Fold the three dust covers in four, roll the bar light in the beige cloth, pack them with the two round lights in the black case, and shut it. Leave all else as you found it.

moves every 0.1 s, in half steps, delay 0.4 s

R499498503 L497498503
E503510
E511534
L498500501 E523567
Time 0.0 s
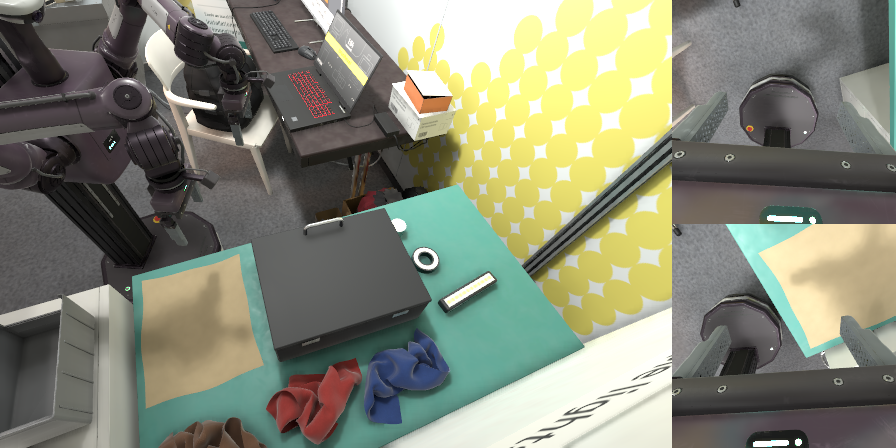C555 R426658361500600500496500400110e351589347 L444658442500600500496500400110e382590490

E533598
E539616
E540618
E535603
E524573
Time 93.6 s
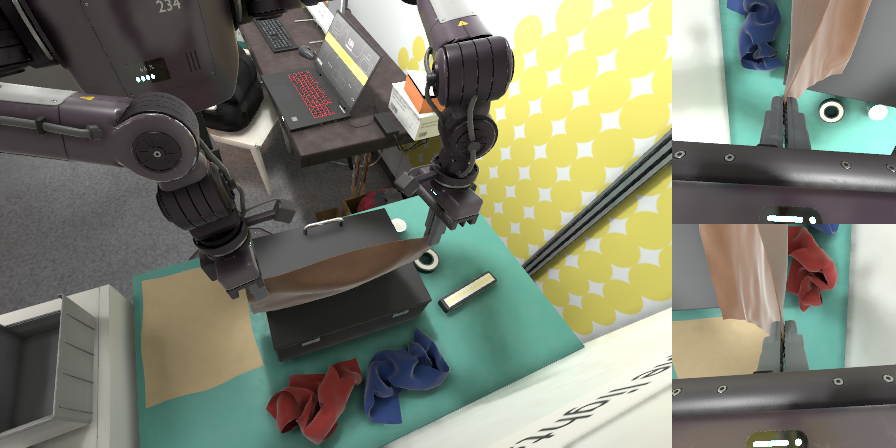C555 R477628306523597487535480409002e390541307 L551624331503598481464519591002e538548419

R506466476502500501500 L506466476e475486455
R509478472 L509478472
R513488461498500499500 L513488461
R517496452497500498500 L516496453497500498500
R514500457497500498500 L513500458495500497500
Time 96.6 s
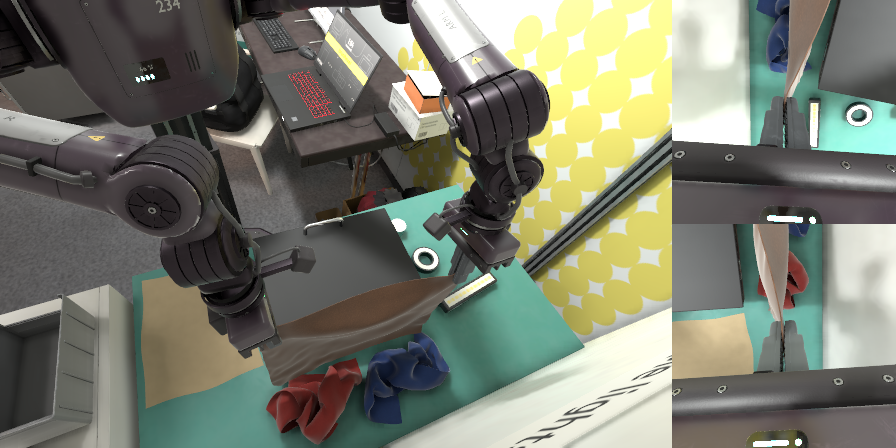C555 R484628287523596487535479409002e396543308 L558625313504598480465520591002e528546397

R493500510e505496503 L492498512
R491500518503500499500 L489498521
R487498527504500501500 L485498533502500501500
R484496535504500501500 L483498541503500502500
R483498537504500501500 L482500543506500502500
R482500536505500503500 L481500545506500502500
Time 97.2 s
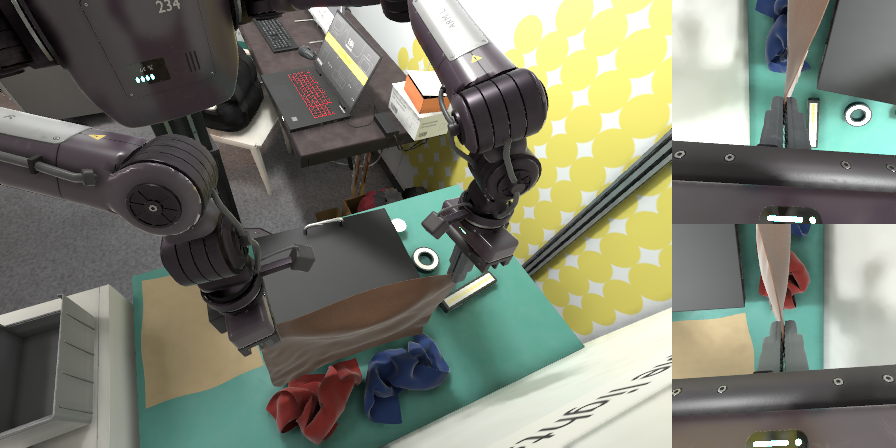C555 R483628289523596487535479409002e395542308 L557625315504598480465520591002e529546400

R482502536505500503500 L480502542504500501500
R483500537506500502500 L481502540503500502500
R482500538506500502500 L480502542505500503500
R481502540504500501500 L482502543506500502500
R483504541504500501500 L482504543506500502500
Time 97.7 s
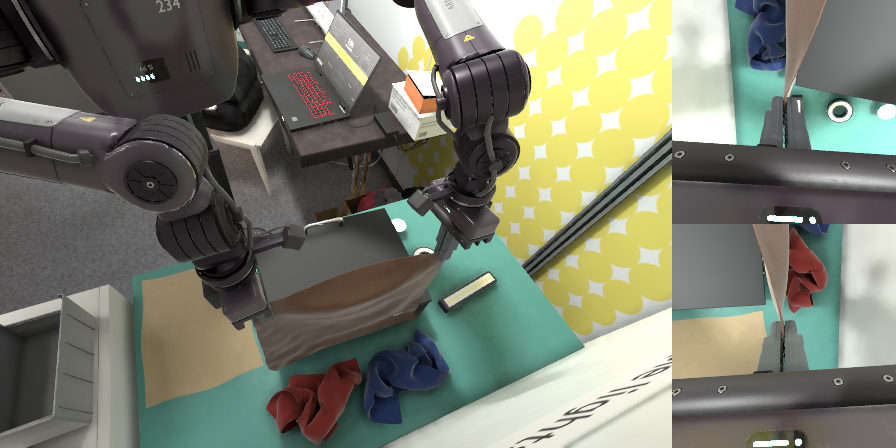C555 R480628297522597491536483408002e392542308 L553625325503599483464517592002e533545408

R483506541506500502500e500500500 L480506542
R481508540505500503500 L481508540503500502500
R481510540503500502500 L483508541505500503500
R483512541504500501500 L483510541506500502500
R483514541506500502500 L481512540506500502500
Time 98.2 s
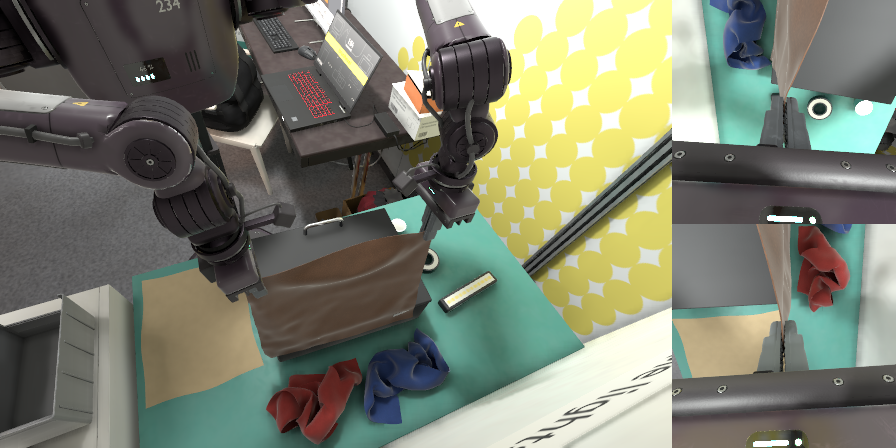C555 R475629309521598496536489407002e389542307 L548627337501599488464512593002e537545419

R482514538506500502500 L482512538
R482514538504500501500 L483514537504500501500
R483514537503500502500 L483516537506500502500e503504514
R483518537503500502500 L483516537e502500516
R484520535504500501500 L483518534503500502500
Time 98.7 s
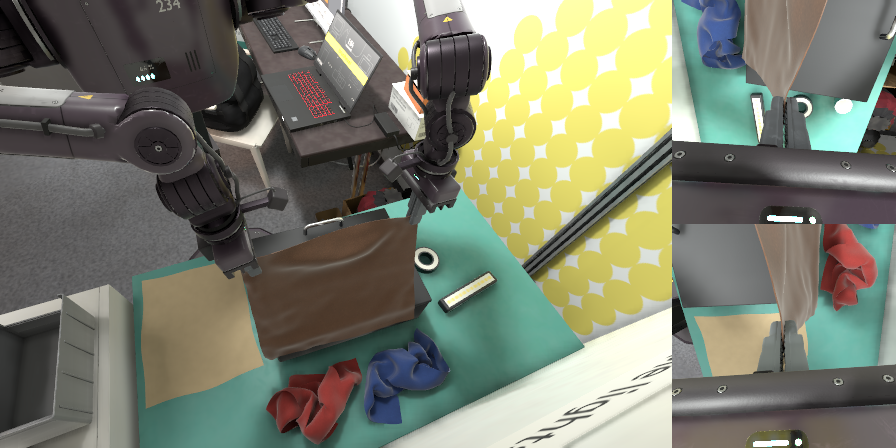C555 R471633320519598500536493407002e388544306 L544630348499600492464508593002e539547427

R484522532504500501500 L483522534503500502500
R484524532e506508499 L484524532504500501500
R484528532503500502500 L484526532504500501500
R486526532504500501500 L485528533503500502500
R486528532504500501500 L486528532503500502500
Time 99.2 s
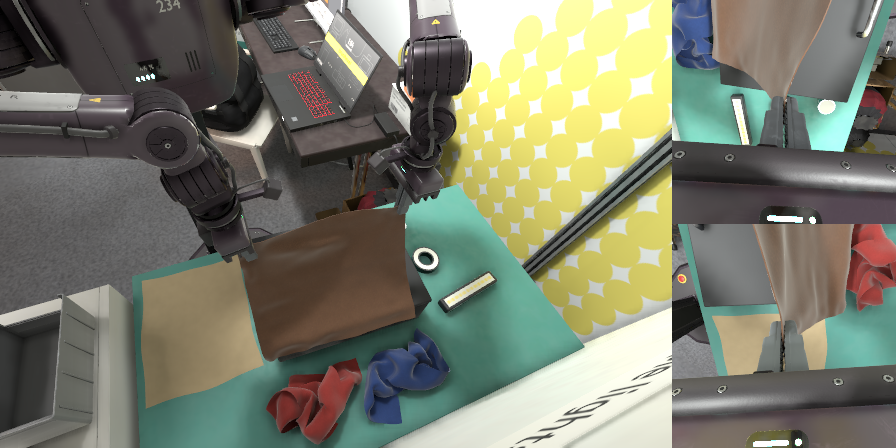C555 R468638329518598503536496407002e388547305 L540635357498600495464504593002e540548432

R485528531 L486526529
R485528531 L486526529
R486526529 L485526531
R486528529 L486526529
R487528527 L487528527
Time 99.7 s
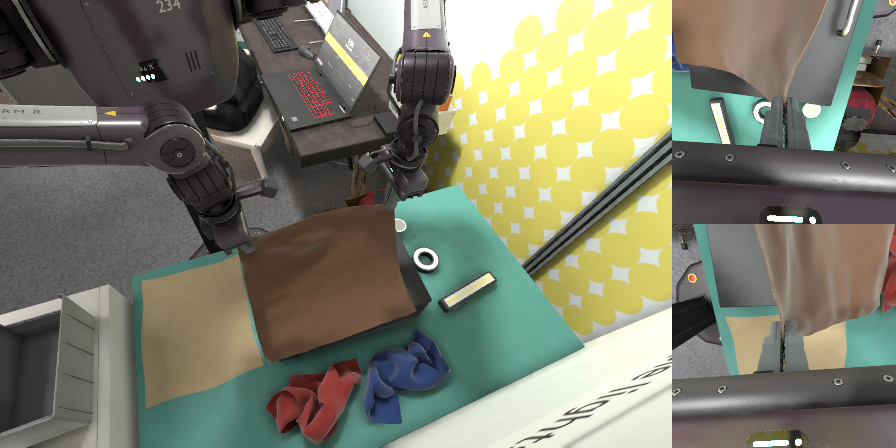C555 R465646338517598506536500407002e390550305 L537643365497600498464500593002e541552437

R488530526 L487530527
R488530526 L488530526
R485530526e517514504 L486530525
R489524521 L489524521
R493518514 L493516514
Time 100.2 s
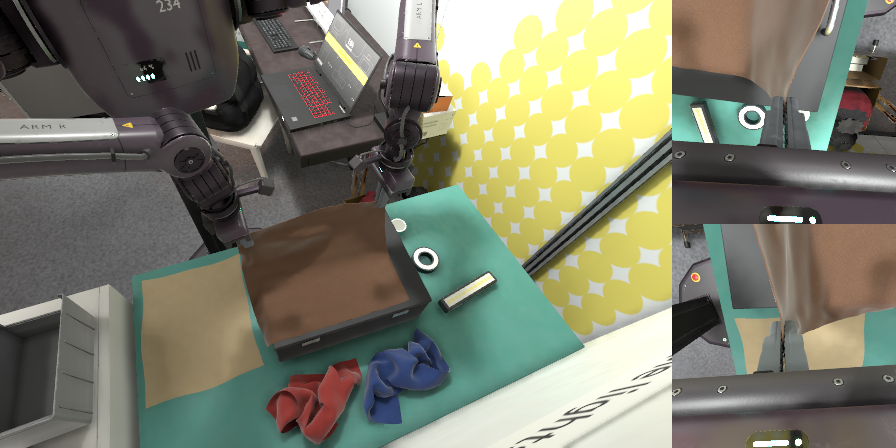C555 R462654346517598506536500407002e393556304 L534651373497600498464500593002e542556443

R495508508 L495508508
hold
hold
hold
hold
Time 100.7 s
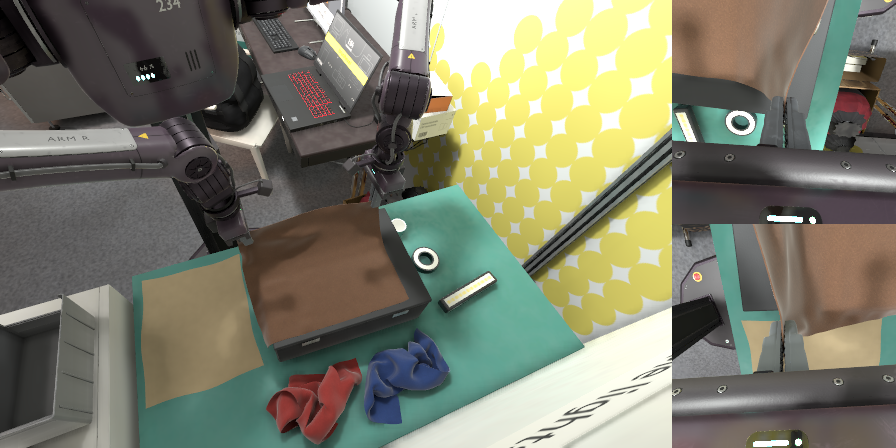C555 R460661351517598506536500407002e396560305 L532658379497600498464500593002e542559447

L497496501
L497494501
hold
L497498501
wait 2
R497500501
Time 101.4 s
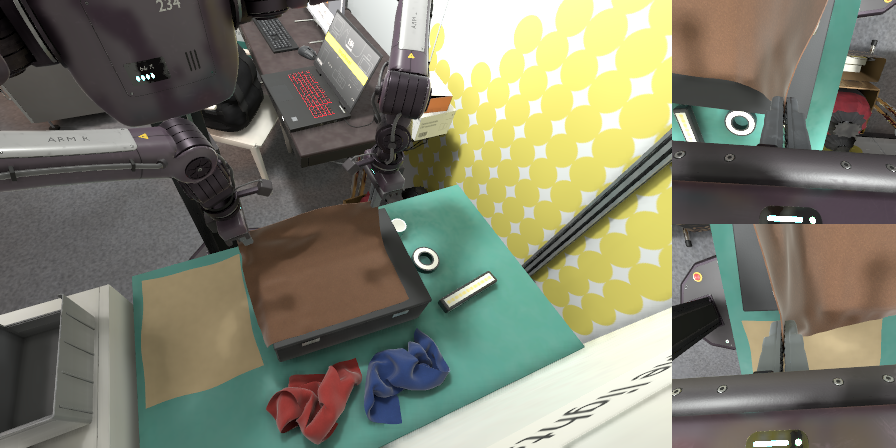C555 R459661351517598506536500407002e396560305 L532658378497600498464500593002e542559447

R498498496502500501500 L499496497
R499496490 L500492488
R502492482504500501500 L501490479503500499500
R503490473508498503500 L505488470504500501500
R505492467509500504500 L509488465506500502500e501486451
R505494467509500504500 L509490465e498484448
R505494470508500503500 L507492467504500501500
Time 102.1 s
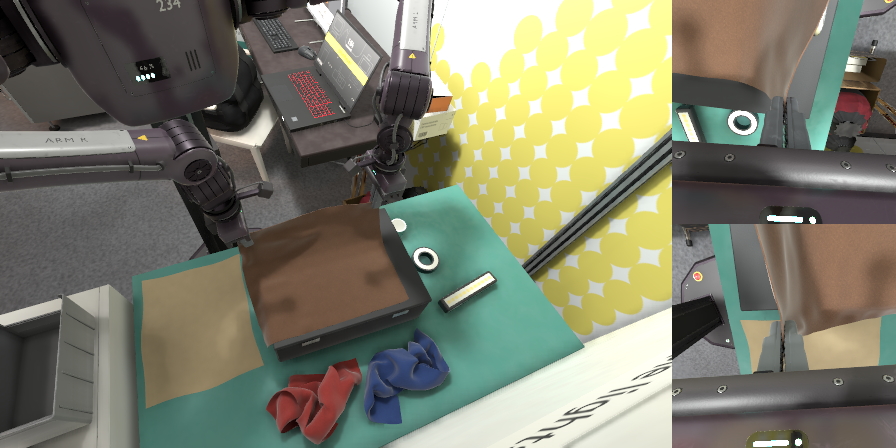C555 R460661349516598507536501407002e395560305 L533657377497600499464500593002e542559446

R507496471507500504500 L509494468
R507500471508500505500 L511498469503500502500
R510502470509500504500 L512502467503500502500
R511506469508500503500 L510504466504500501500
R509508468508500503500 L509508465504500501500
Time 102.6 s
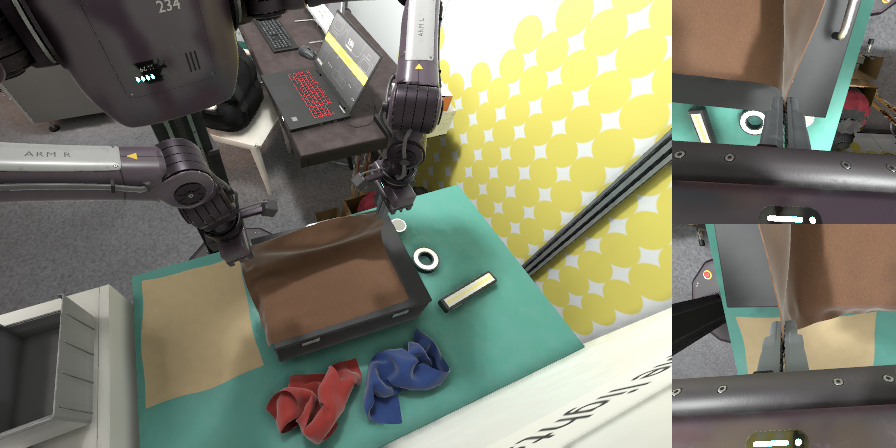C555 R462659340513598515536510407002e391559304 L535655367495600503464495593002e542555434

R508510469511500502500 L510510466504500501500
R508512469511500502500 L511512469504500501500
R509512472509500504500e523506505 L510512470503500502500
R510512473508500503500e526502507 L510512470503500502500
R509514472508500503500e524510506 L509516472
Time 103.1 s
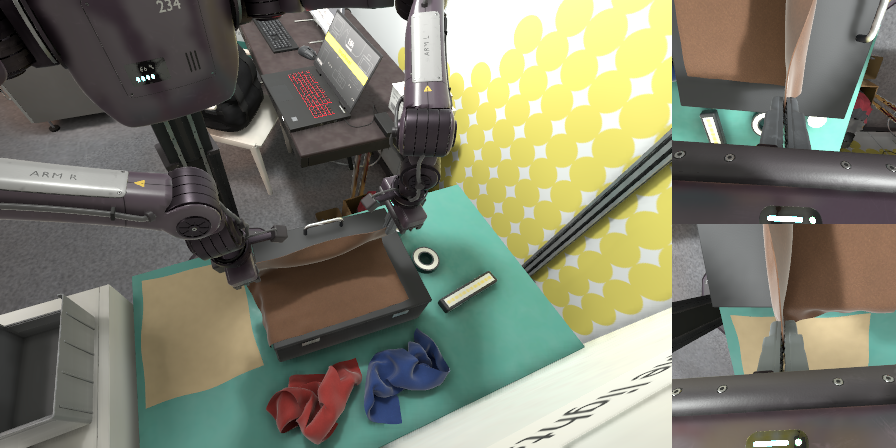C555 R466660332509597524536519409002e392561304 L539657357494600507464491593002e540556421

R507516474508500503500 L509518472503500499500
R506516476506500502500 L509518472503500499500
R506518476505500503500 L507520471503500499500
R506520476507500504500 L507524474504500501500
R505522477508500503500 L508526477
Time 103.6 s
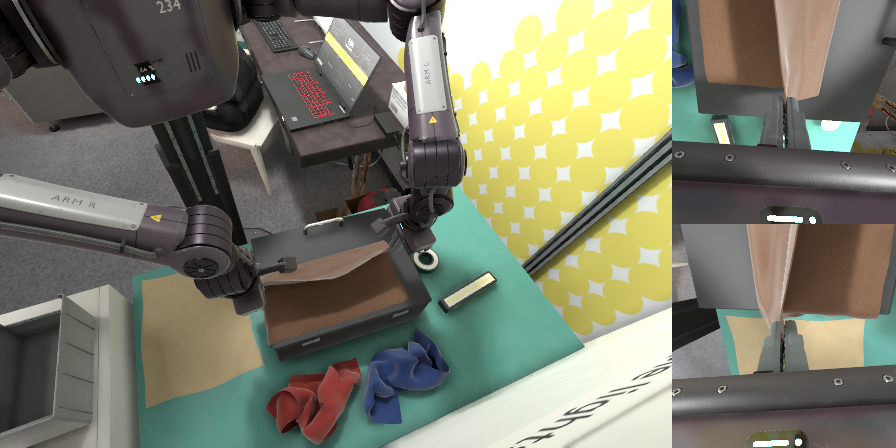C555 R469665323506594532535529411002e397563305 L543661348492599511464487592002e536559409

R506522480506500502500 L507526478502500501500
R505520482504500501500 L506526480502500501500
R504522483 L506526480
R504524483502502501500 L505528482
R504524483 L504528483501500498500
